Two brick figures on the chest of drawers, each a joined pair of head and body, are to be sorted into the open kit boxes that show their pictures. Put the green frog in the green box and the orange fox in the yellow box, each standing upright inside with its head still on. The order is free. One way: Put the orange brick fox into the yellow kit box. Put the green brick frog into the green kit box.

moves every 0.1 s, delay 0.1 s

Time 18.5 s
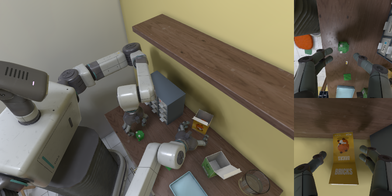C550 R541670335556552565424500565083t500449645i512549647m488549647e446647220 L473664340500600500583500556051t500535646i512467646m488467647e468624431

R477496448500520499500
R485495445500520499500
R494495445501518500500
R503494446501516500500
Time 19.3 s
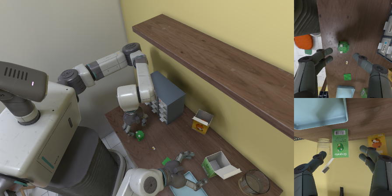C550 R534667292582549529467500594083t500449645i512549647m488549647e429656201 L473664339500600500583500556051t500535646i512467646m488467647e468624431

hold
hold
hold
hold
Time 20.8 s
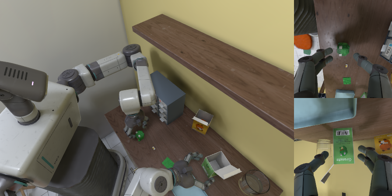C550 R542670294582549529467500594074t500455645i512546646m488546647e432657205 L474670340500600500582500558051t500535646i512467646m488467647e468627431

R522512508 L499520500
R515508505t500499500i500498500m500498500 L498514500
R507503502t500505500i500495500m500495500 L498506500
Rt500501500i500499500m500499500
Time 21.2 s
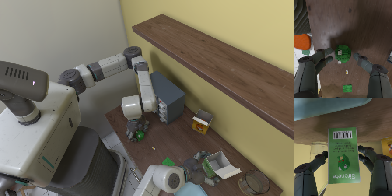C550 R553676298582549529467500594070t500455646i512542646m488542647e437659212 L474680340500600500582500558051t500535646i512467646m488467647e468631432

Ri500501500m500501500
hold
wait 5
Rt500505500i500495500m500495500 Lt500495500i500505500m500505500
hold
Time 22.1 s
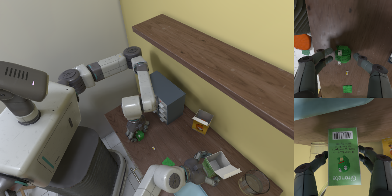C550 R553677298582549529467500594069t500456645i512542646m488542647e437660213 L474680340500600500582500558051t500535646i512467646m488467647e468631432

Rt500505500i500495500m500495500 Lt500495500m500505500
Rt500505500i500495500m500495500 Lt500495500i500505500m500505500
Rt500505500i500495500m500495500 Lt500495500i500505500m500505500
Rt500505500i500495500m500495500 Lt500495500m500505500
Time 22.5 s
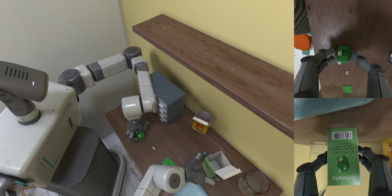C550 R553677297582549529467500594057t500462646i512537647m488537647e437660213 L474680340500600500582500558039t500529646i512472646m488472647e468631432

Rt500501500i500499500m500499500 Lt500499500i500500501m500501500
Rt500504500i500498500m500498500 Lt500496499i500502499m500503499
Rt500507498i500495499m500495499 Lt500493498i500505499m500505499
Rt500510498i500493499m500493499 Lt500490497i500507498m500507498
R499495500 L500496499
R500490500t500509499i500492499m500492499 L502490498499499499500i500507498m500508498
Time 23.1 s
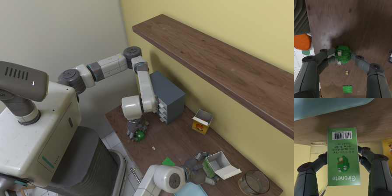C550 R553677297582549529467500594053t500464645i512535646m488535647e437660213 L474680340500600500582500558036t500527645i512474647m488474647e468631432

R499488500497499499500 L506485497495499496500
R496489501491496497500e504488499 L512483496489499492500e490494515
R492490503485494494500e504486497 L519480495484498489500
R489487505481493492500 L527475494481498486500
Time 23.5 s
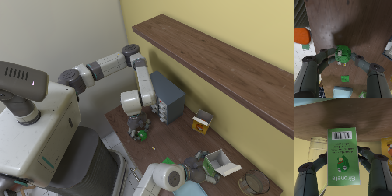C550 R552673298583549528464507593053t500465645i512535647m488535647e438657212 L477675338506600492581500559035t500527645i512474646m488474647e466629435

R485489506479492491500 L533473492479498484500
R484487507479492490500 L535472491479497484500
R482487507479492489500 L536472491480497484500
R481486507478491488500 L537471490480498484500
